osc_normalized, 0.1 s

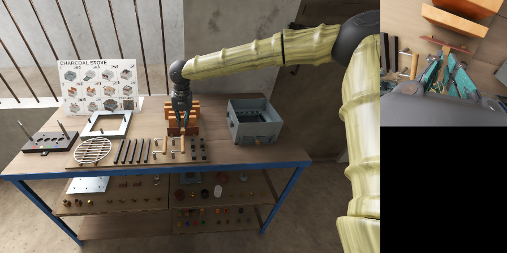R 765 -76 122, 3 0 -100, -9 -100 0, 13. Base. Head -9 39. Camera 135 -13 619, 76 -12 -64, -15 -99 0

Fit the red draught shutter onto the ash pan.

[0.003, -0.001, -0.045, 0.000, 0.000, 0.000, 0.39, 0.000, 0.000, 0.000, 0.000, 0.000]
